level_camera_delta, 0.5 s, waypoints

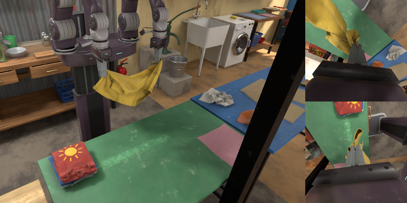R -197 439 883, 1 100 1, -60 0 80, 5. L 52 437 1070, 1 100 -1, 47 0 88, 3. Base. Camera 1709, 3 55 84, 100 -6 0

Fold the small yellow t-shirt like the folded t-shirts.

R462489493500500500498 L482490507500490500497 B500500500
